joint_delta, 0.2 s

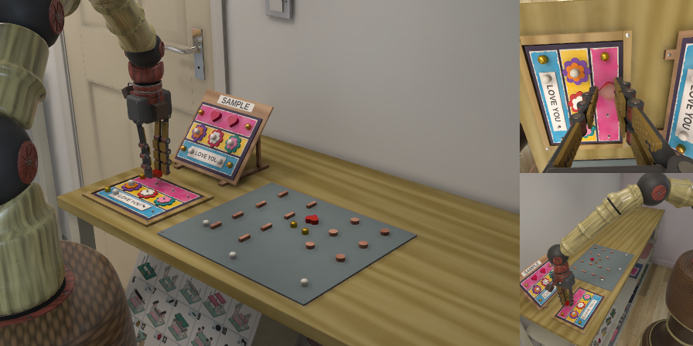R joints -63 47 22 60 0 51 127, 366 664 46, 0 0 -100, 90 44 0, 25. Torso joints 253. Base. Camera 83 -966 716, 29 87 -39, 95 -32 -3

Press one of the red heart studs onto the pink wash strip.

R499503502499498493500475 B500500500
